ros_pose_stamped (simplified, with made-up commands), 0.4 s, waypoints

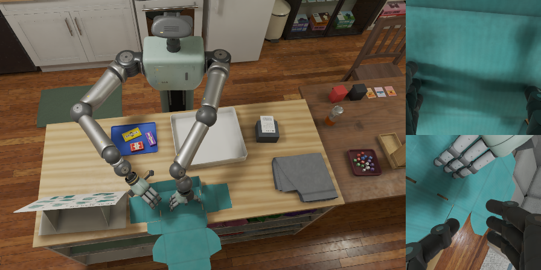R 732 -119 140, 45 51 -73, 48 55 68, 33, tips 0 -27 145, 23 24 146, 0 24 147, -23 24 147. L 709 34 19, 9 1 -100, -11 99 0, 126, tips 0 76 145, 23 -75 146, 0 -74 147, -23 -74 147. Base. Camera 1189 30 1584, -49 7 -87, 6 100 4
right_pose: {position: {x: 0.7317, y: -0.1193, z: 0.1397}, orientation: {x: 0.329, y: 0.870, z: 0.344, w: 0.130}}
right_gripper: {position: 0.0331}
right_thumb: {thumb_x: 0.0000, thumb_y: -0.0267, thumb_z: 0.1448}
right_index: {index_x: 0.0230, index_y: 0.0243, index_z: 0.1463}
right_middle: {middle_x: 0.0000, middle_y: 0.0241, middle_z: 0.1466}
right_ring: {ring_x: -0.0230, ring_y: 0.0241, ring_z: 0.1466}
left_pose: {position: {x: 0.7090, y: 0.0340, z: 0.0193}, orientation: {x: -0.055, y: 0.997, z: 0.003, w: 0.046}}
left_gripper: {position: 0.1261}
left_thumb: {thumb_x: 0.0000, thumb_y: 0.0758, thumb_z: 0.1448}
left_index: {index_x: 0.0230, index_y: -0.0750, index_z: 0.1459}
left_middle: {middle_x: 0.0000, middle_y: -0.0741, middle_z: 0.1469}
left_ring: {ring_x: -0.0230, ring_y: -0.0738, ring_z: 0.1467}
base: {forward: 0.0000, left: 0.0000, turn_left: 0.000}

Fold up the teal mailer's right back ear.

right_pose: {position: {x: 0.7316, y: -0.1187, z: 0.1396}, orientation: {x: 0.328, y: 0.870, z: 0.344, w: 0.130}}
right_gripper: {position: 0.0330}
right_thumb: {thumb_x: 0.0000, thumb_y: -0.0263, thumb_z: 0.1449}
right_index: {index_x: 0.0230, index_y: 0.0253, index_z: 0.1467}
right_middle: {middle_x: 0.0000, middle_y: 0.0247, middle_z: 0.1460}
right_ring: {ring_x: -0.0230, ring_y: 0.0247, ring_z: 0.1461}
left_pose: {position: {x: 0.7087, y: 0.0343, z: 0.0110}, orientation: {x: -0.055, y: 0.997, z: 0.004, w: 0.047}}
left_thumb: {thumb_x: 0.0000, thumb_y: 0.0757, thumb_z: 0.1444}
left_index: {index_x: 0.0230, index_y: -0.0741, index_z: 0.1463}
left_middle: {middle_x: 0.0000, middle_y: -0.0740, middle_z: 0.1470}
left_ring: {ring_x: -0.0230, ring_y: -0.0730, ring_z: 0.1469}
base: {forward: 0.0000, left: 0.0000, turn_left: 0.001}
